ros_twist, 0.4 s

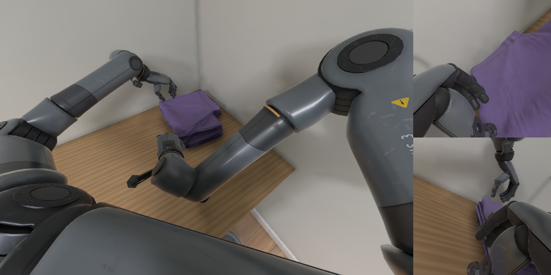R 346 224 93, 23 25 -94, 85 41 32, 34, tips 17 21 124, 26 72 125, 6 72 125, -15 73 121. L 628 338 114, 9 -2 -100, -73 68 -8, 32, tips 17 -23 124, 26 -71 125, 6 -71 124, -15 -71 121. Base. Head 14 52. Camera 123 18 519, 60 15 -79, 24 -97 0

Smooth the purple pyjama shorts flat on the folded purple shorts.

right_twist: {linear: {x: 0.000, y: 0.000, z: 0.000}, angular: {x: 0.00, y: 0.00, z: 0.00}}
right_gripper: {position: 0.034}
right_thumb: {thumb_x: 0.000, thumb_y: 0.000, thumb_z: 0.000}
right_index: {index_x: 0.000, index_y: 0.000, index_z: 0.000}
right_middle: {middle_x: 0.000, middle_y: 0.000, middle_z: 0.000}
right_ring: {ring_x: 0.000, ring_y: 0.000, ring_z: 0.000}
left_twist: {linear: {x: -0.029, y: 0.070, z: -0.019}, angular: {x: -0.08, y: 0.11, z: 0.00}}
left_gripper: {position: 0.032}
left_thumb: {thumb_x: 0.000, thumb_y: 0.000, thumb_z: 0.000}
left_index: {index_x: 0.000, index_y: 0.000, index_z: 0.000}
left_middle: {middle_x: 0.000, middle_y: 0.000, middle_z: 0.000}
left_ring: {ring_x: 0.000, ring_y: 0.000, ring_z: 0.000}
cmd_vel: {linear: {x: 0.000, y: 0.000}, angular: {z: 0.000}}
head: {pan: 0.00, tilt: 0.00}
